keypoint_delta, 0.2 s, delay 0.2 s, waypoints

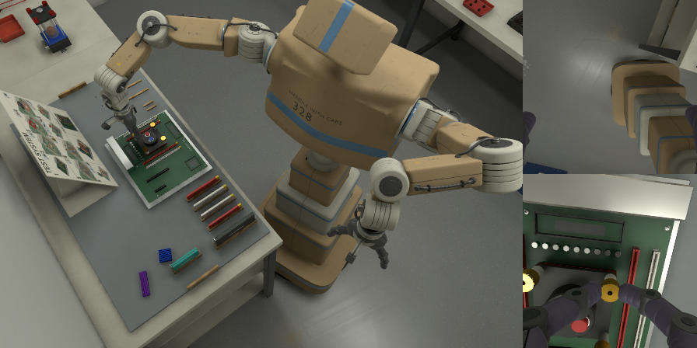R -465 1304 856, 0 100 0, -66 0 75, 12, tips 0 -14 145, 0 14 146. L 233 1028 334, 0 100 0, -83 0 55, 126, tips 0 75 146, 0 -74 147. Base. Camera 1388, 0 88 47, 100 0 0

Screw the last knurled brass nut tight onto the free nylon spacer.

R500499501477500503521500495t500512495i500484493 L500500499501500501501501501 B500500500
